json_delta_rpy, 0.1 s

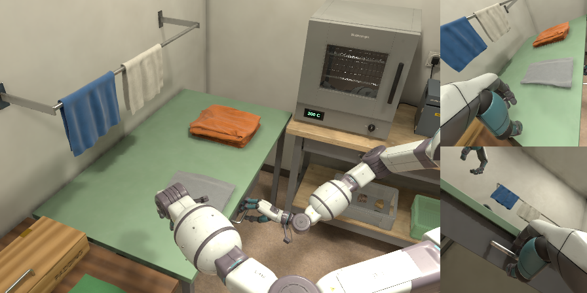R 785 -148 718, 84 2 -55, 55 1 84, 26, tips 22 35 153, 30 81 155, 6 82 154. L 918 253 989, 7 -6 -100, -79 61 -9, 43, tips 22 -27 153, 30 -90 155, 6 -90 154. Base. Camera 372 1008 1938, 35 -74 -57, -90 -44 1

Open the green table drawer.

{"right": {"grip": 0.16, "thumb": {"thumb_x": 0.1, "thumb_y": 1.5, "thumb_z": 0.0}, "index": {"index_x": 0.0, "index_y": -1.7, "index_z": 0.0}, "middle": {"middle_x": 0.0, "middle_y": -1.2, "middle_z": 0.0}}}
